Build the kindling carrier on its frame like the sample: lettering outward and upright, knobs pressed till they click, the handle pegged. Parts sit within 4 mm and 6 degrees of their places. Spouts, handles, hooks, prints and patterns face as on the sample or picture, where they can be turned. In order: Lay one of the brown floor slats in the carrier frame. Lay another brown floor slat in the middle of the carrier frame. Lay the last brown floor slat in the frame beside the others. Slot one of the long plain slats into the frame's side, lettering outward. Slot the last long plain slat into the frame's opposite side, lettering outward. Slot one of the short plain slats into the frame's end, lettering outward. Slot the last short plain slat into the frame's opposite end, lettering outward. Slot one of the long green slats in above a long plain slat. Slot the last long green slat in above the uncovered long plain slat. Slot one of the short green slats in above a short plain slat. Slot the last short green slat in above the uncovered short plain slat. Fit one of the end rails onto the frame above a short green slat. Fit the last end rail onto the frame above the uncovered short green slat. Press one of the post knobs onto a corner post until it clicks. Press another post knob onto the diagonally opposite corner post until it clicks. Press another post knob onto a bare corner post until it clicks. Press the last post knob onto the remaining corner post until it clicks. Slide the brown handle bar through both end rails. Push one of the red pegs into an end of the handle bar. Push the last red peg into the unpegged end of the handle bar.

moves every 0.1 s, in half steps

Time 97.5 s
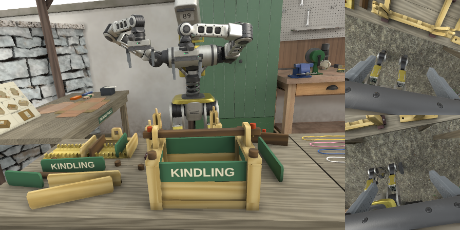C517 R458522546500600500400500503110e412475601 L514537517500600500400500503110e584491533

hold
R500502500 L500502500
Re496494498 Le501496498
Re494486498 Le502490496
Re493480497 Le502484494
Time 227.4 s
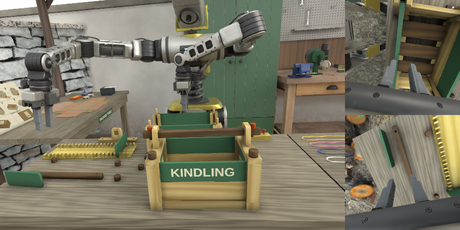C517 R385561427486599493522510597033e402495501 L509566487500600500476500403027e569487453

R461592453487500520500 L514458417501564498540
R465590459488500519500 L515462413501568498540
R474580469492500514500 L514466410500568500510
R484566480494500508500 L514468410500568500500
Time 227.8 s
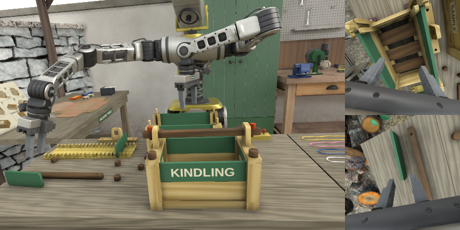C517 R377580418474595486520520596033e407504493 L512558469500600500434500425073e581486453

R491548490496500505500 L516468411500570500500
R495532496 L514468412498570499500
R499516497 L513468414498568499500
L514470417500566500500
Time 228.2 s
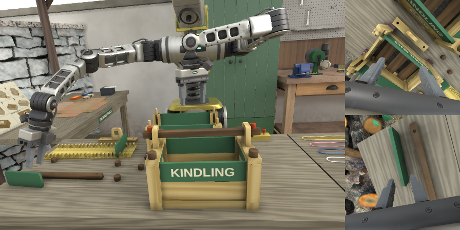C517 R376587417472595484520522596033e409508490 L515551449500600500406500466073e587487453

L513474425500558500500
L510478437500548500500
L508484456498536499500
L505490472498524499500
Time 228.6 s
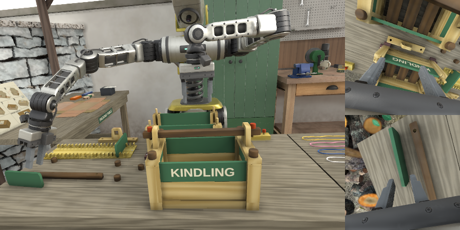C517 R376587417472595484520522596033e409508490 L518546436500600501400500502073e588488453

L502496486498512499500
hold
hold
hold
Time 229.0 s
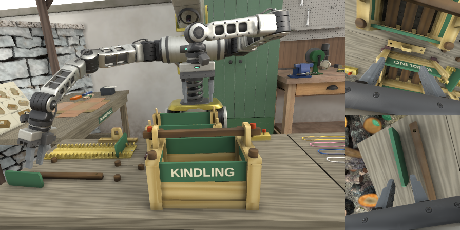C517 R376587417472595484520522596033e409508490 L518545434500600500400500507073e588488453

R496514498
R492528494
R488538493
R488538493
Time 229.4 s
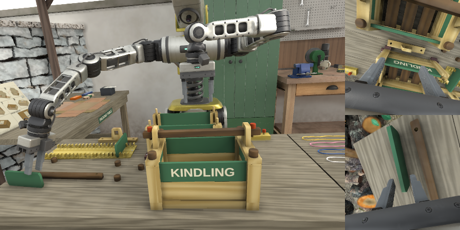C517 R374593416472595484520522596033e412512487 L518545434500600500400500507073e588488453

R492532494
R493524495
R494514498
R498506499
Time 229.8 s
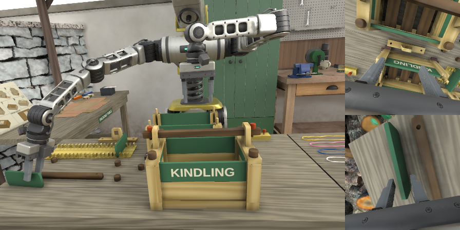C517 R373598415472595484520522596033e416518484 L518545434500600500400500507073e588488453

R500502500
hold
R498500499500500500467
hold
hold
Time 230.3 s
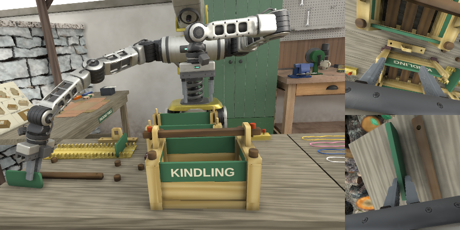C517 R373598415472595484520522596008e416518484 L518545434500600500400500507073e588488453

hold
hold
hold
R500480500
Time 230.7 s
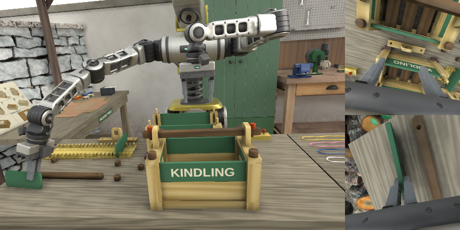C517 R373598415472595484520522596008e416518484 L518545434500600500400500507073e588488453

R502458501
R507442505500504500500
R519438510501508498500e472444525
R548442525501520492500e468438534
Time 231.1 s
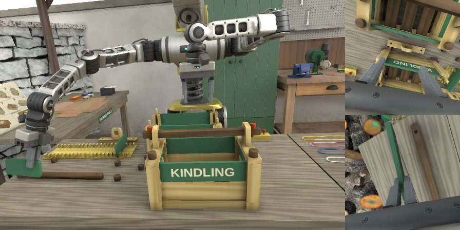C517 R376585416472595485524522595008e411509488 L518545434500600500400500507073e588488453

R579452540501532487500
R598460551501540487500
R605462556504542486500
R606464556504544486500
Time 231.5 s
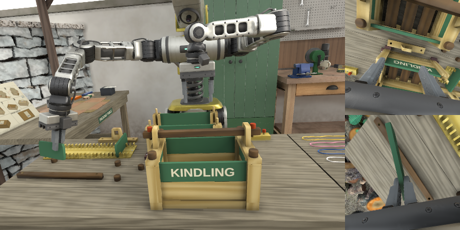C517 R397577427478597493552517583008e404498497 L518545434500600500400500507073e588488453

R607466555504544486500
R607466555505544489500
R607464555507546490500e499478506
R607464555508546491500e503476499 Le501492503
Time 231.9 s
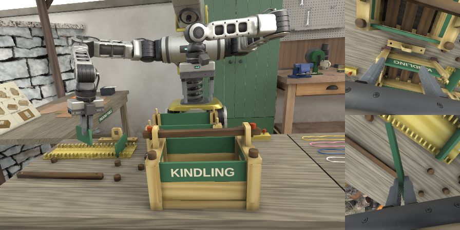C517 R420569439485599502578510562008e402494502 L518546434500600500400500507073e588488453

R610464553508544491500
R610464553508544492500
R610464553509546493500
R609464555511546494500
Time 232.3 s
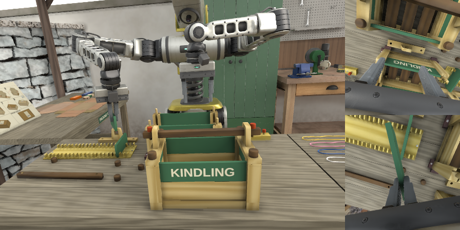C517 R443561451492599512594503534008e404490500 L518545434500600500400500507073e587487453

R608464553511544496500e520476474
R606464552511544496500e526472470
R604466551512542497500e527476468
R591476546512538498500e527482468
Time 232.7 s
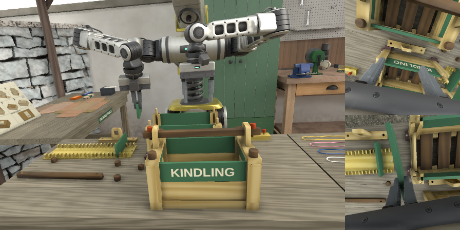C517 R464554462499598521600501503008e408485494 L518546434500600500400500507073e587487453

R574488536509530499500e526486470 L500498500
R549506523505520498500e518496479
R526518511503510497500
R509514504
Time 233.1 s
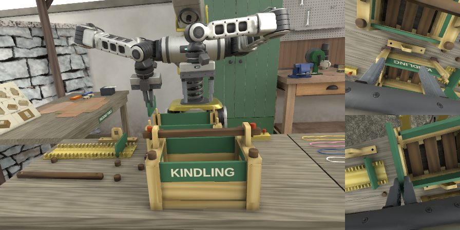C517 R473555467502597524600500490008e412484490 L518545434500600500400500507073e588487453

hold
R500500500500500500500
hold
R500504500
R501520498
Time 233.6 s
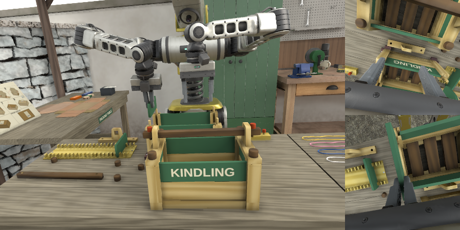C517 R473556467502597524600500490008e412484489 L518545434500600500400500507073e588487453

R501538498
R501542498
R500538500
R500534500
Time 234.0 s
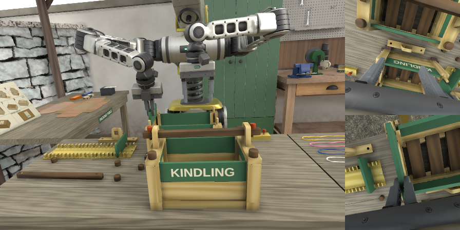C517 R473565466502597524600500490008e413488487 L518545434500600500400500507073e588487453

R500536500
R500548500
R500554500
R500544500
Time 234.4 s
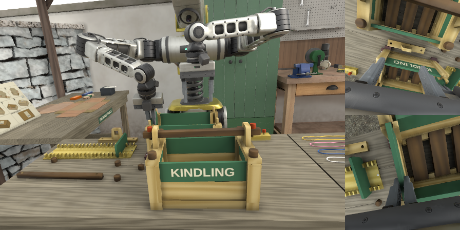C517 R473575466502597524600500490008e414493485 L518545434500600500400500507073e588487453

R500528500e508506491
R499514502e507500494
hold
hold
hold
